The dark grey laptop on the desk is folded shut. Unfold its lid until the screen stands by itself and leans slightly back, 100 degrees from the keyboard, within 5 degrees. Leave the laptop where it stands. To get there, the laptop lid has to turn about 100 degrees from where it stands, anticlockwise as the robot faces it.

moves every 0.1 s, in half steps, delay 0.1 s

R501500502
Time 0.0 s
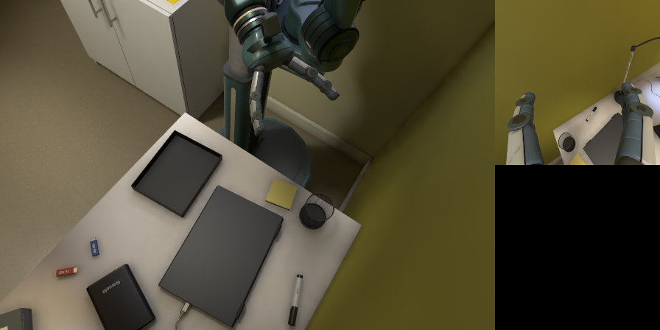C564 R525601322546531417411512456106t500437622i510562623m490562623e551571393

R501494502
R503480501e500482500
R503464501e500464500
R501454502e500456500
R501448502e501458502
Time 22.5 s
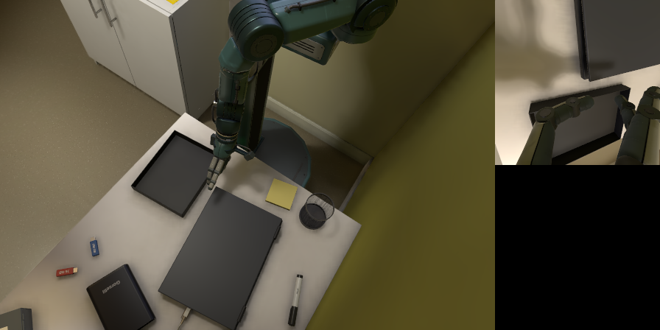C564 R495720353486592463458460418044t500512609i510585610m490556623e517612380

R496492502
hold
hold
hold
Rt500487509i500504496m500507498
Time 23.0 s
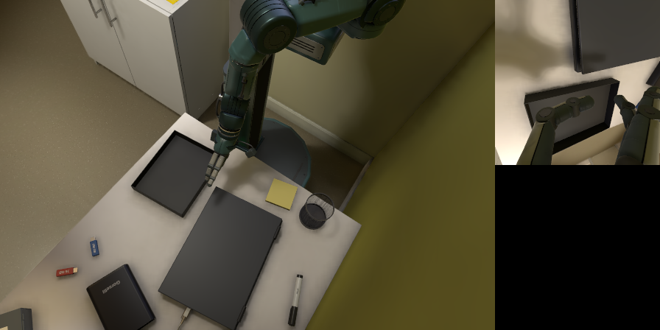C564 R494718353482591462461458418044t500512608i510585610m490556623e518612380

Rt500453519i500506495m500520493
Rt500417507i500507493m500531484
Rt500413485i500507493m500529481
Rt500442477m500519484
Rt500469476
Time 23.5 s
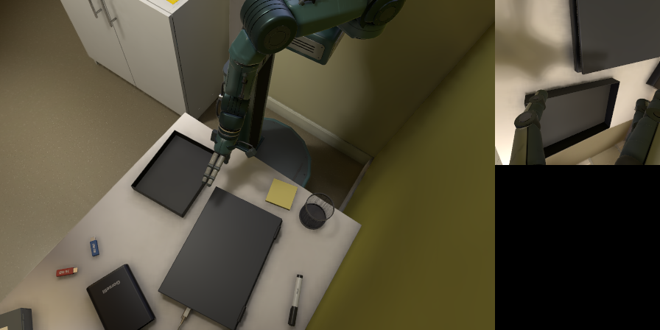C564 R494718353482591462461458418106t500426617i510592603m490587607e518612380

Rt500487487
hold
R503500501499506498500t500501501i500497504m500497504
R503500501492540484500t500511510i500488510m500488510
R502498499484574470500m500488510
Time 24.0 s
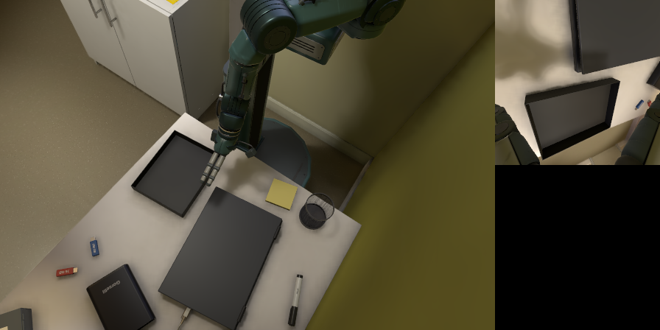C564 R494719353482591462455458421106t500409602i510591604m490591604e517611380

R500498500483588464500i500488508m500488509
R500500500482592462500i500489508m500489508
R500500500479592461500i500489507m500490506
R501500502479592461500t500503501i500487508m500491505
R501498502482592462500t500511508i500486507m500486507
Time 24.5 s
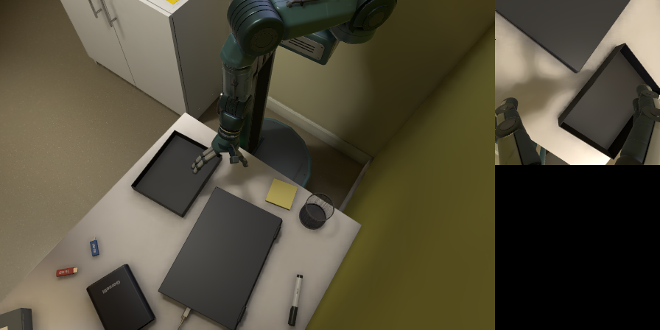C564 R494719353482591462403478494106t500419611i510573617m490573617e509610376

R503498501482592462500t500512509i500488505e487498493
R503500501480592463500t500512508i500490503m500490504
R504500503482592462500t500515505i500488501m500490502
R501498502481592460500t500514503i500488500m500487501
R500498500479592461500t500510501i500489500m500488500
